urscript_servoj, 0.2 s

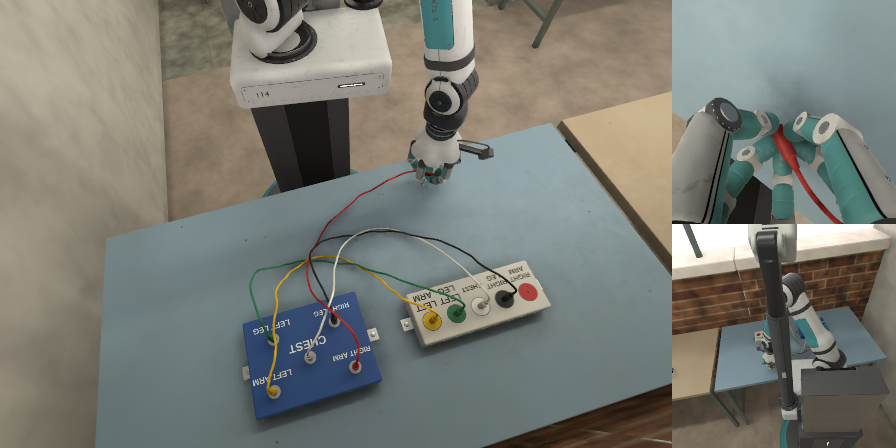R joints -53 28 134 5 16 132, 282 304 861, 0 5 -100, 10 -99 -5, 14, tips 0 -20 144, 11 -2 145, 8 10 143, -8 10 143, -11 -3 145. Torso joints 719. Base. Camera 731 74 1522, -46 0 -89, 9 99 -5
servoj([-0.9231, 0.4836, 2.3321, 0.0925, 0.2855, 2.3046])
rq_move(232)
set_thumb([0.000, -0.020, 0.144])
set_index([0.011, -0.002, 0.145])
set_middle([0.008, 0.010, 0.143])
set_ring([-0.008, 0.010, 0.143])
set_little([-0.011, -0.003, 0.145])
set_torso([0.719])
set_base([0.000, 0.000, 0.0000])

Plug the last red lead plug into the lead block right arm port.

servoj([-0.9189, 0.3822, 2.3531, 0.0581, 0.3360, 2.3252])
rq_move(255)
set_thumb([0.000, -0.002, 0.133])
set_index([-0.020, 0.006, 0.120])
set_middle([-0.008, -0.011, 0.124])
set_ring([0.008, -0.010, 0.124])
set_little([0.019, 0.006, 0.120])
set_base([0.000, 0.000, -0.0002])
